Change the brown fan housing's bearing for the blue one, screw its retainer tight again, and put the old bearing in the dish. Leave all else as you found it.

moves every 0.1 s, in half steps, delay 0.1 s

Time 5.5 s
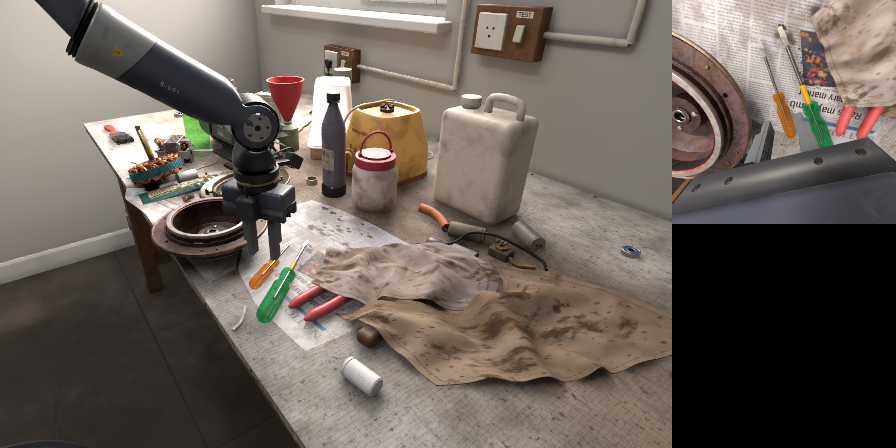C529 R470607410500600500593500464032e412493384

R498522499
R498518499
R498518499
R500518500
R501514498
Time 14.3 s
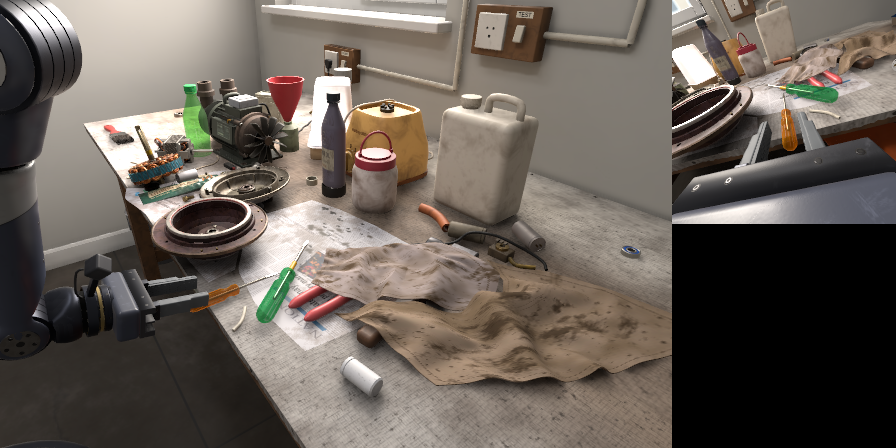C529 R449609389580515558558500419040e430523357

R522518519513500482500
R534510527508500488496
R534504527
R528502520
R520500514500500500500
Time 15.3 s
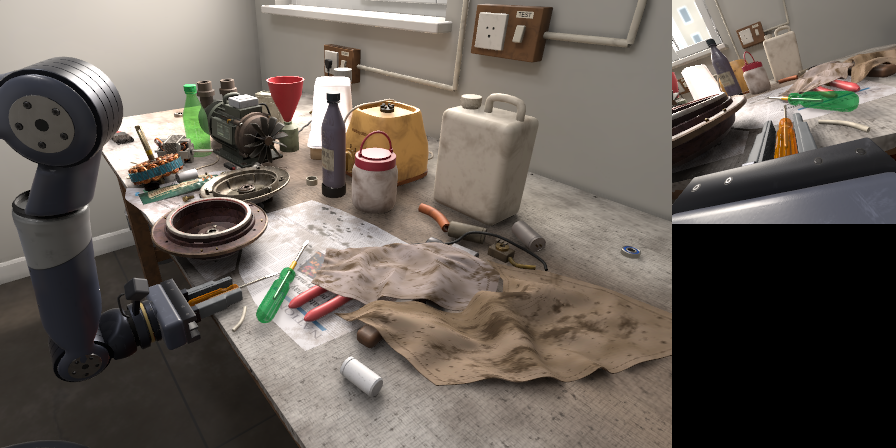C529 R461613398581500558558500419028e430530366

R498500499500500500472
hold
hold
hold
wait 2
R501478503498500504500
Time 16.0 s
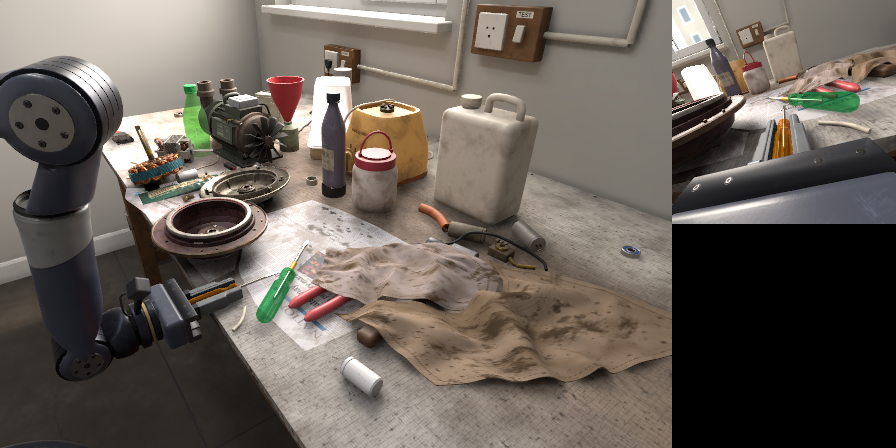C529 R461613398581500558558500419019e430530366

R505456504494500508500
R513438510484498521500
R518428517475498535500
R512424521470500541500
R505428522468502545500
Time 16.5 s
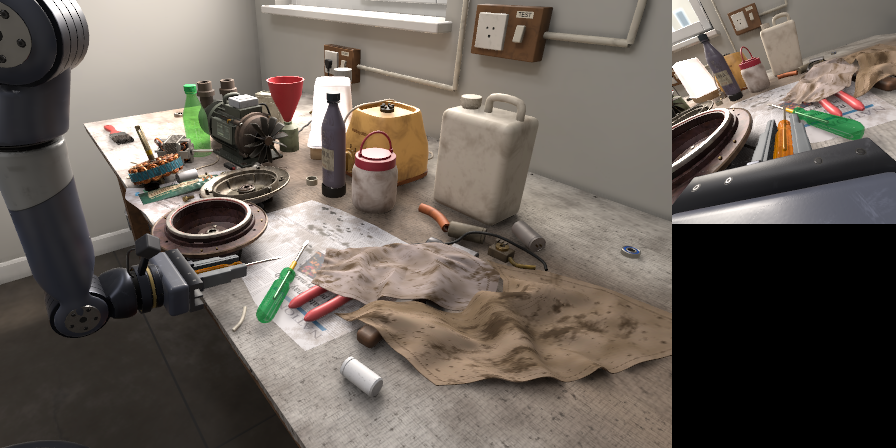C529 R463601400579519558559500419020e424506367

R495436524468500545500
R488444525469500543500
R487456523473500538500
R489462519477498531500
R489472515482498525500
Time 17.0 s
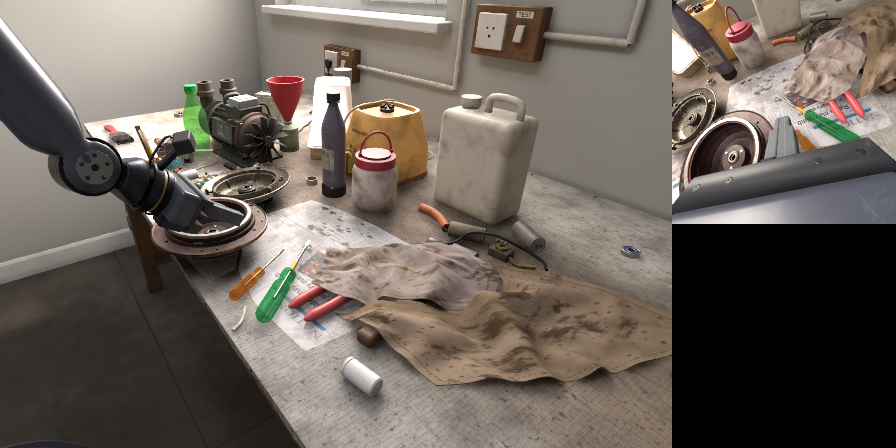C529 R462584408561565546560501420000e392467371

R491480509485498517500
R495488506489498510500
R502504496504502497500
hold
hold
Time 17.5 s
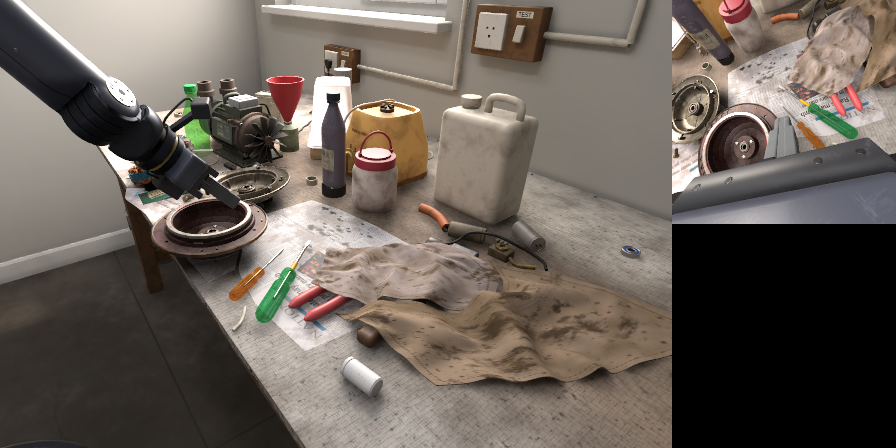C529 R461581410555573541560500420000e389465371

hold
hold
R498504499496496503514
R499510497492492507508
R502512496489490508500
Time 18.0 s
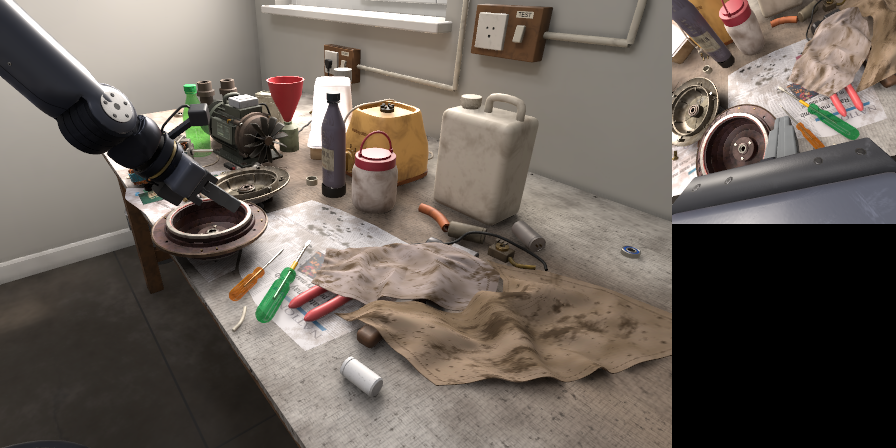C529 R461581409554573541561500421000e389465371

R503512495489492508504
R503510495489492508500
R503512495489490510506
R503516495486488511500
R503520495482486514510
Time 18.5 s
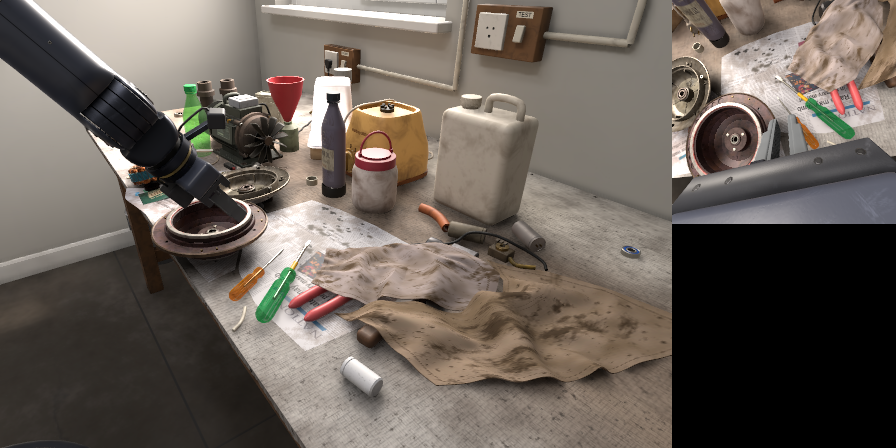C529 R462585408543582537569497427015e392467371

R503524493475482519500
R504528486472478522500
R506536483466474526513
R507542479459468532500
R509538480459470532510
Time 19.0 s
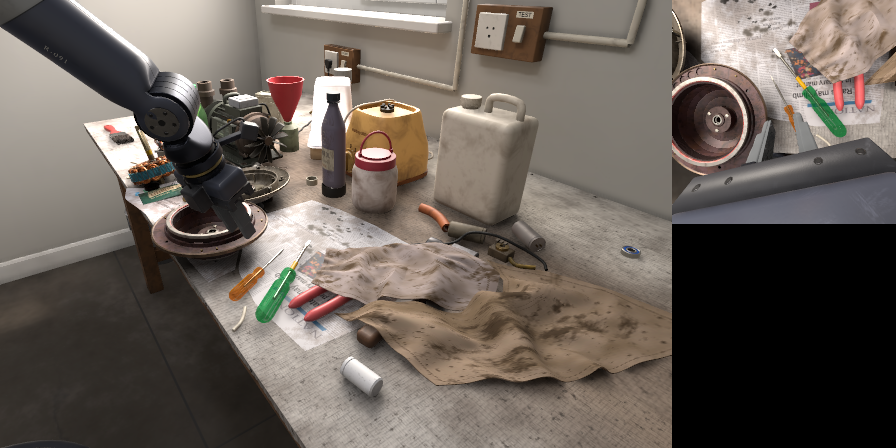C529 R463592406522595523581496442034e398473374

R508528482466476526500
R503516488480484515500
hold
R497500496497498501500
hold
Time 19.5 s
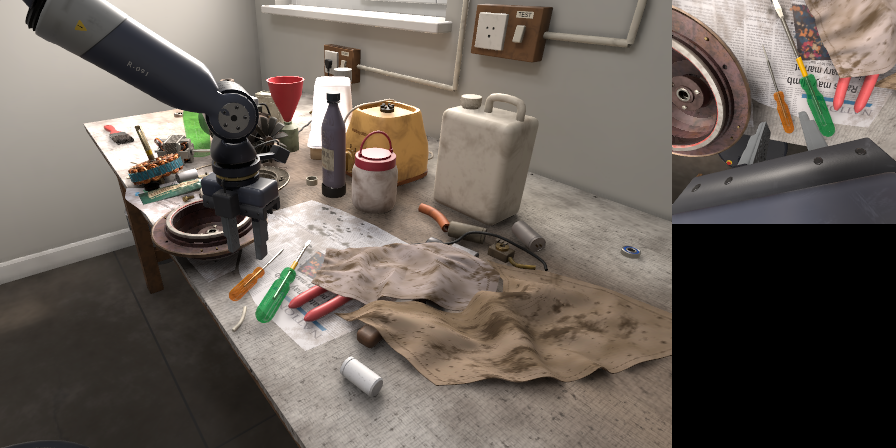C529 R465599402500600501591500459044e407483379

hold
hold
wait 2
R496522500502502501494
R494542499502504501492
R494544499
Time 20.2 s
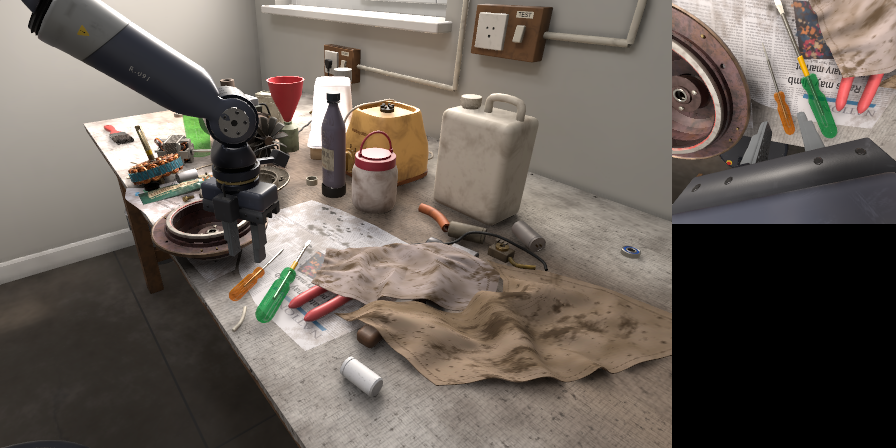C529 R465604402500600500591500458036e408486380

R496534498
R498530499
R498524499
R498520499
R498518499
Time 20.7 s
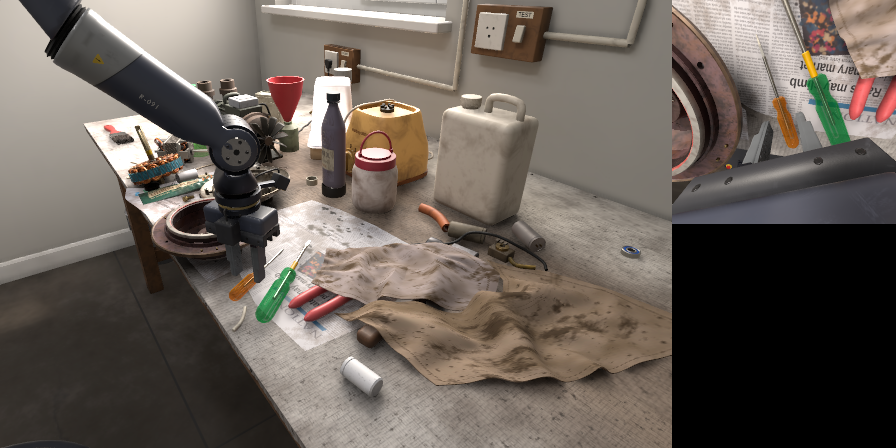C529 R464612403500600500590500457036e412491381

R500516500
R498514499
R498508499
hold
hold
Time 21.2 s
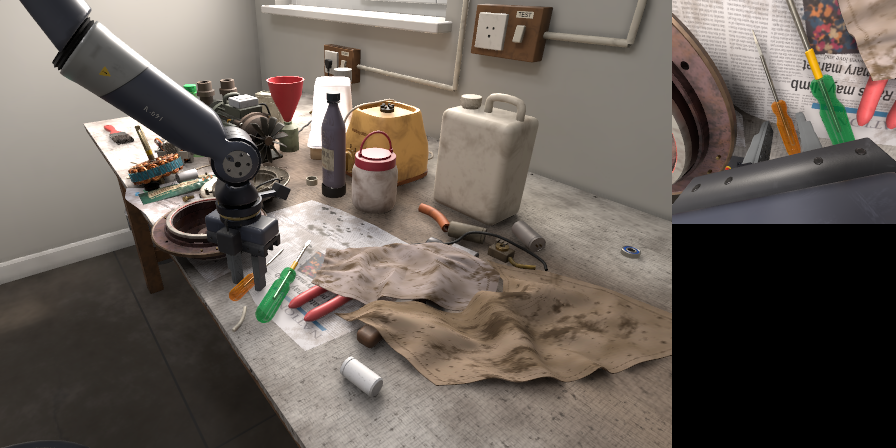C529 R464615403500600501590500457036e413493382

R499498497500500500464
hold
hold
hold
hold
hold
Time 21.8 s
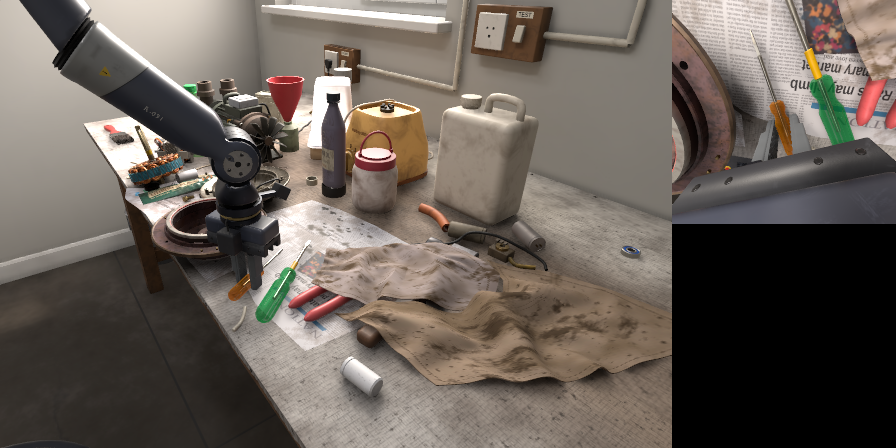C529 R464615402500600500590500457019e413493382

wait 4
R498496499
hold
hold
hold
R499480497
R497460496
R491438491500508500500
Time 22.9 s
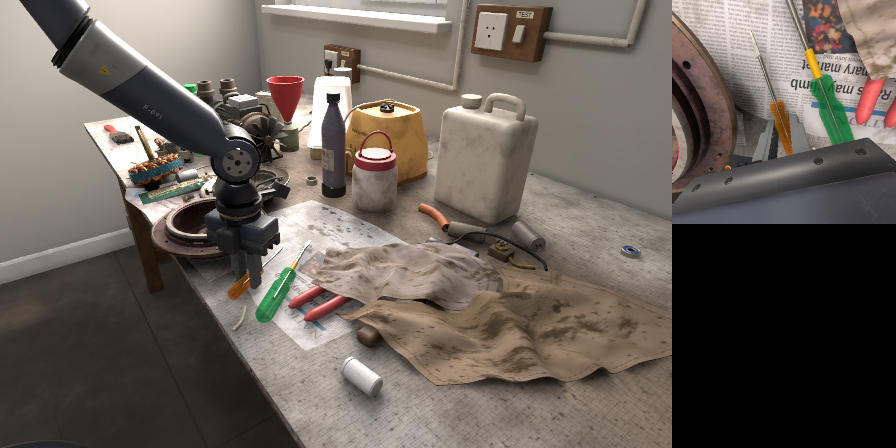C529 R464612402500600501590500457019e411490381

R484432486500520500500
R469452472500538500500
R456484462500552500500
R453504458500556500500
R460516464500550500500
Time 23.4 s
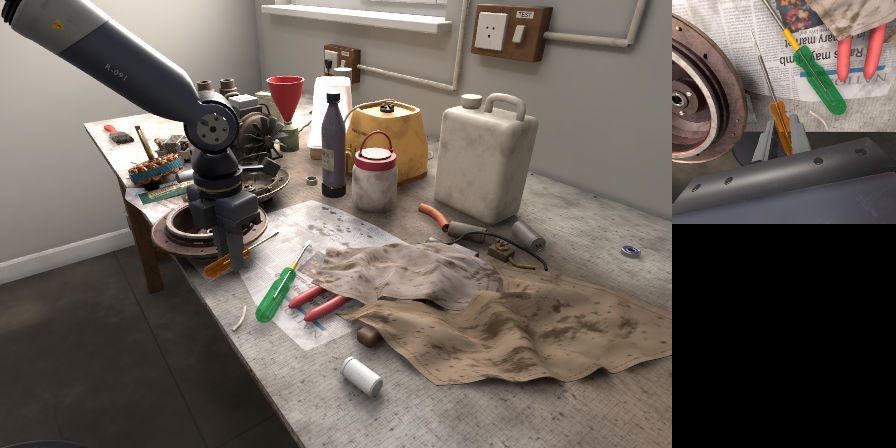C529 R458601397500600501576500435019e405480377

R475530477499530502500
R490540493
R498538499
R500530500
R501522498501500498500
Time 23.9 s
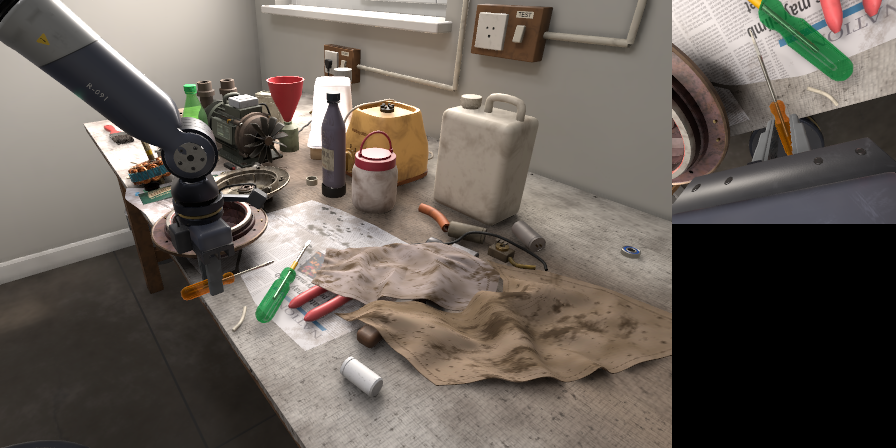C529 R452610392499600500558500419019e407482376

R499516497
R498512499
R499512502500500500523
hold
hold
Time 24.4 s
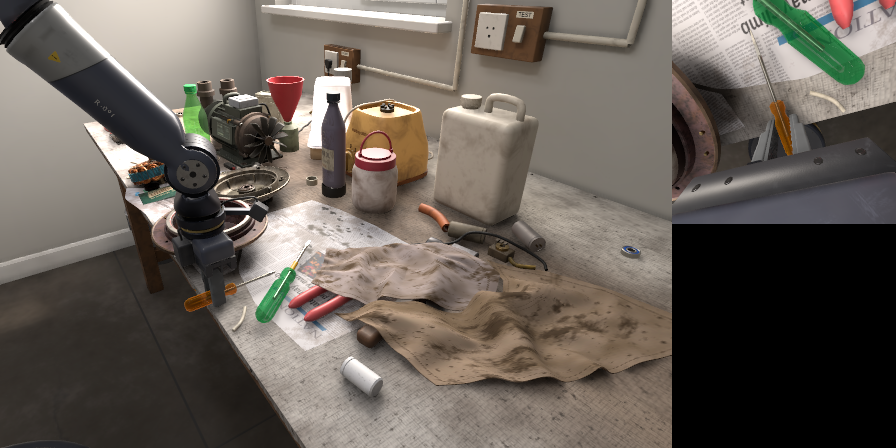C529 R453615392500600500558500419028e409485377

R499498497
hold
hold
hold
hold
R498476499506500492504
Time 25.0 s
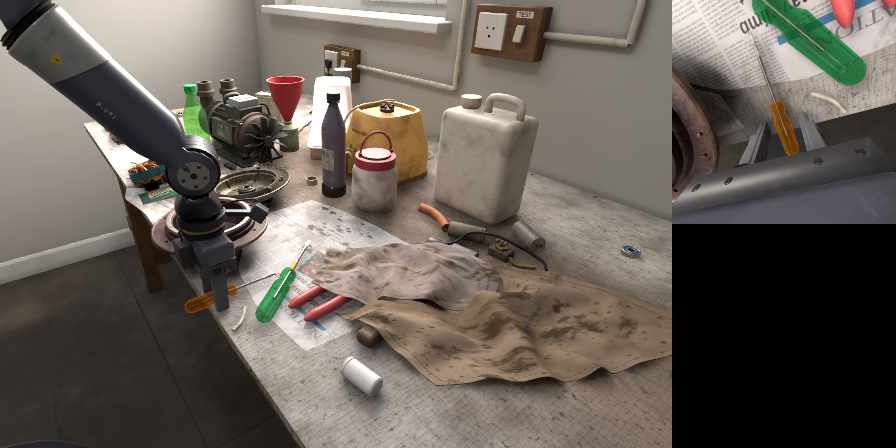C529 R453615392500600500558500419042e409485377

R496454500513500482500
R493450497521500470500
R491458496525500465500
R494474495522500471500
R495490496515500476500
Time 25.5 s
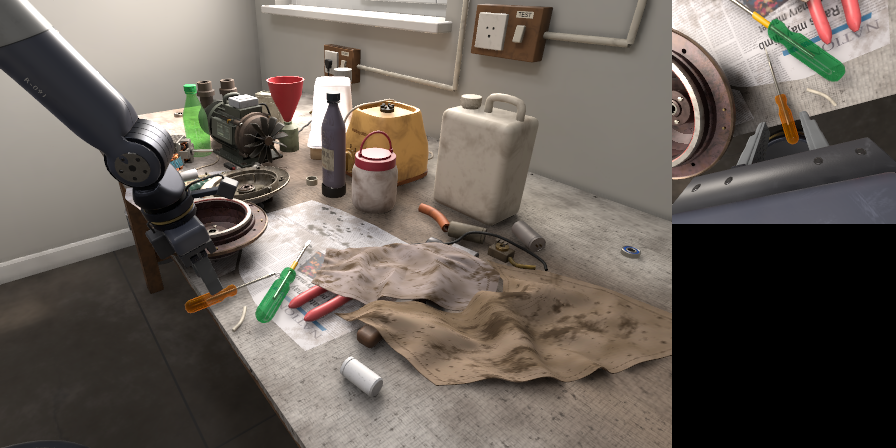C529 R451605391524595518558501419046e400473370

R495498496512500484503
R495498496508500488500
R497498496507500490495
R496498498506500492500
R497498496506500492500
